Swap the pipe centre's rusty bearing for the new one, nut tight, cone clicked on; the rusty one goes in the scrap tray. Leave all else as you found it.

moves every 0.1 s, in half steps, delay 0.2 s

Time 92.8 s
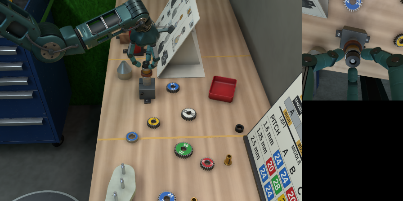C543 R490679492500600500470500405034t500475652i522513652m478513652e425628447

Rt500503500i498499500m502499500
Rt500505500i496498500m504497500
hold
Rt500505500i496498500m504497500
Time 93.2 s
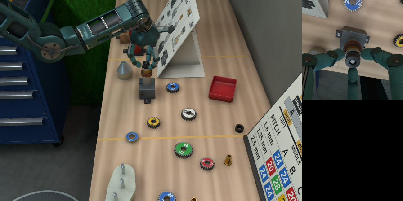C543 R490680492500600500470500405032t500476652i521512652m479512653e425628447

Rt500505500i496498500m505497500
R500500500500496500500t500505500i496498500
R500500500500486500500t500502499i497498498m504498498
R501500498499454502500t500507496i490494494m511494494
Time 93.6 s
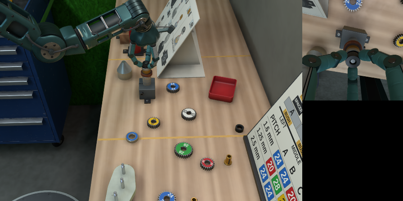C543 R490679492500600500470500404023t500481653i518510653m483510653e425628447

R501500498499418502500t500513493i483490490m517490490
R503500499500400500500t500516492i481489489m518489489
R503498499501398498500t500515493
R500498500502398497500i483490490
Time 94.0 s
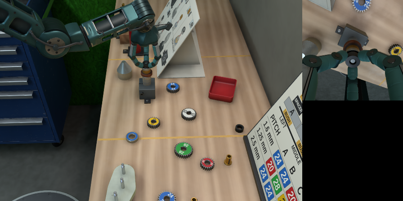C543 R490680492500600499513499401020t500482652i516509652m484509652e433621449

R500498500502396494500
R500498500501398491500
R500498500502398487500
R500498500500396486500
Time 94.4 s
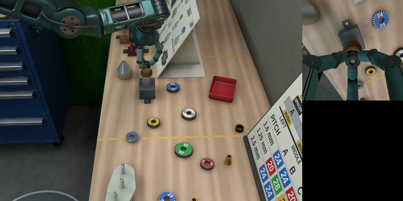C543 R490680492503600501578498437019t500482652i516509652m484509652e444606455

R500498500497398483500
R500498500494398484500
R502498501493398485500
R502498501491398489500
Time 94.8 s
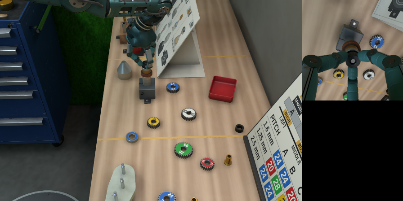C543 R490680492511599506599489508019t500483652i516509652m484509652e446598461

R502498501487398491500
R502498504483398496500
R502498504483398500500
R502498504485398504500
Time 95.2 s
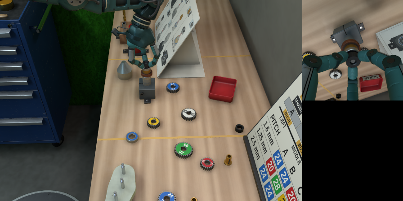C543 R490680491512599508565487575019t500483652i516509652m484509652e442598468

R502498504487398505500
R502498504489398505500
R502498504492398504500
R501498503495398504500
